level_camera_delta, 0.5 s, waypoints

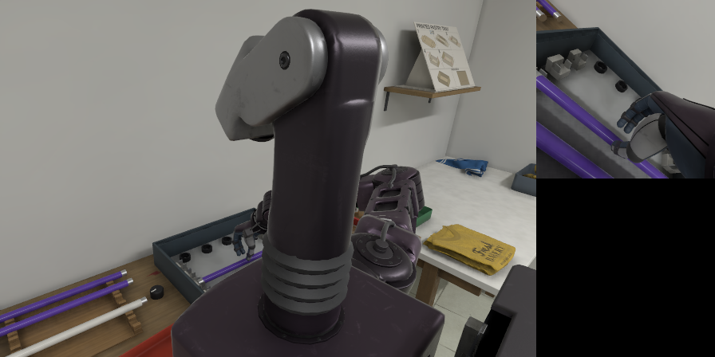R -39 533 777, -1 100 0, -66 0 75, 18, tips 12 24 104, 20 55 105, 5 55 105, -8 33 54, -18 33 48. Base. Camera 591, 2 38 93, 100 -4 0

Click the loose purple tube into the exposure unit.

R501508499500500500485t501509499i500493500m500493500r500500502l500500502 B500500500
